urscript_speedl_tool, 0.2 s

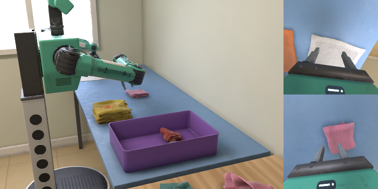R -107 669 2006, 25 97 8, 91 -26 31, 45. L -411 670 2427, 0 100 0, -94 0 -33, 78. Base. Camera 740, -1 34 94, 100 2 0

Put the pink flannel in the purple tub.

speedl(in_tool([0.000, 0.000, 0.000, 0.00, 0.00, 0.00]), a=5) # right
rq_move(150) # right
speedl(in_tool([0.000, 0.000, 0.000, -0.01, 0.02, -0.01]), a=5) # left
rq_move(74) # left
set_base([0.000, 0.000, 0.00])
